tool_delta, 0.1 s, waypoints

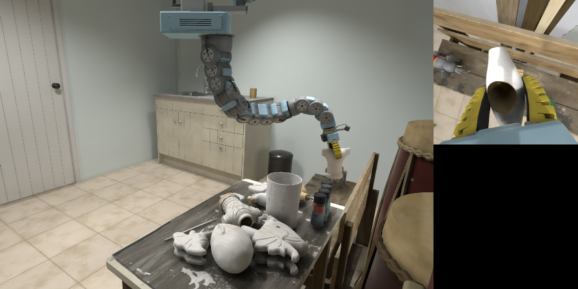R 638 405 1322, 34 94 -1, -4 0 -100, 62. Base. Camera 1150, 0 26 97, 100 -2 0

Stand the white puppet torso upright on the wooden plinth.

R472509567495501514491 B500500500
